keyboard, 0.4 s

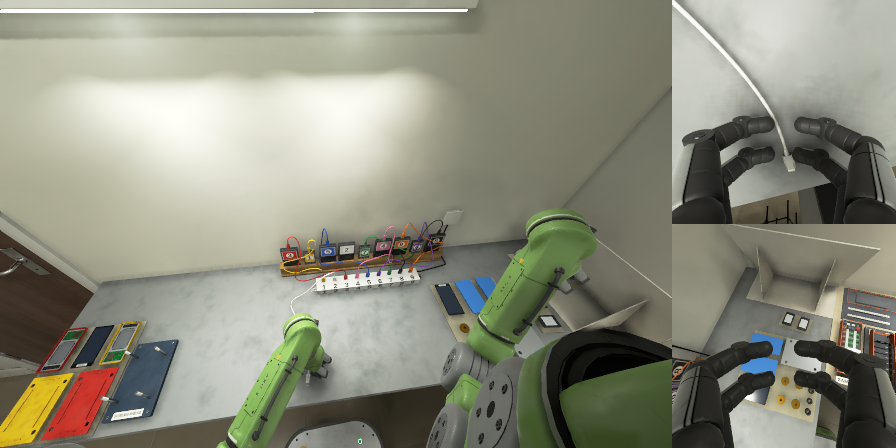R 532 477 328, 59 77 25, 40 -1 -92, 20, tips 18 -18 130, 18 18 130, -18 18 130, -18 -18 130. L -82 801 196, 0 100 0, 97 0 -26, 19, tips 19 17 131, 18 -17 130, -18 -17 130, -18 17 131. Base. Camera 801, 0 69 72, 100 0 0

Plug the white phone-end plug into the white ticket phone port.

L> r22 x2 thumb 0 -1 0 index 0 1 0 middle 0 1 0 ring 0 -1 0
